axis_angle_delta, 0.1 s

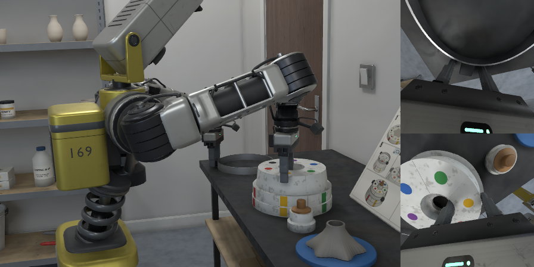R 469 12 105, 0 0 -100, -66 -75 0, 61. L 468 552 15, 0 0 -100, -62 -78 0, 56. Base. Camera -132 -1025 464, 32 93 -20, 94 -33 -4

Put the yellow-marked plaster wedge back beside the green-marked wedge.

right gripper: 8.3
left position: 0.0 0.0 0.0; gripper: 1.6
base: 0.0 0.0 0.0
